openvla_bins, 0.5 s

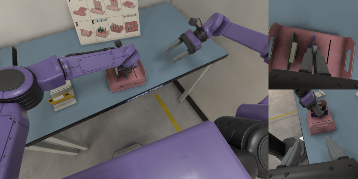R 183 -171 623, -78 49 38, -29 -83 48, 64. L -47 -109 688, -11 10 99, 96 -25 13, 11. Base. Head -20 60. Camera 614, 0 -50 -87

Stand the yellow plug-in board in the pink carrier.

128 128 128 128 128 128 174 128 127 125 128 128 128 88 128 128 128 128 128
